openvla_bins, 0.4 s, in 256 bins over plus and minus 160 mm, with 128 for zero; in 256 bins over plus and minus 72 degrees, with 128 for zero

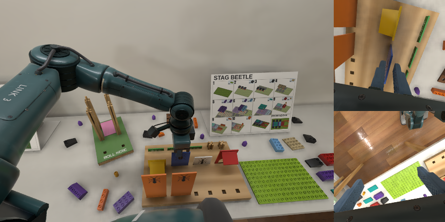R 439 196 232, 0 74 67, -96 -18 20, 110. L 41 143 526, 0 75 66, -6 -66 75, 16. Base. Camera 582, 0 -75 -66

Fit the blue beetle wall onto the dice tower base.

128 128 128 128 128 128 255 128 131 131 128 128 128 38 128 128 128
